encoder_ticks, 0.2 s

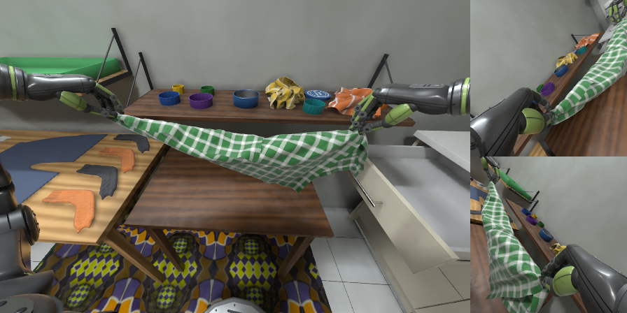R joints 88 66 -54 106 103 -62 -4, 489 -217 1152, 28 29 -91, 63 66 41, 0, tips 15 38 124, 22 49 125, 4 50 125, -13 47 122, -28 49 109. L joints 45 60 19 105 88 -98 -7, 424 400 1159, 36 -20 -91, -80 44 -41, 0, tips 21 -55 120, 20 -69 125, 4 -43 122, -13 -54 121, -28 -56 109. Torso joints 363. Base. Head 10 40. Camera 106 15 1341, 75 13 -64, 17 -98 0
3050,2804,1429,3253,3226,1347,2003,0,15,38,124,22,49,125,4,50,125,-13,47,122,-28,49,109,2556,2732,2269,3239,3049,932,1965,0,21,-55,120,20,-69,125,4,-43,122,-13,-54,121,-28,-56,109,363,0,0,2048,2163,2504

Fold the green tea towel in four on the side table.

3023,2825,1425,3291,3217,1369,2013,0,19,70,108,19,31,116,5,41,120,-13,48,122,-28,49,109,2499,2720,2318,3262,3045,922,1956,0,19,-73,109,20,-54,121,5,-41,120,-13,-54,121,-27,-56,109,363,0,0,2048,2164,2504
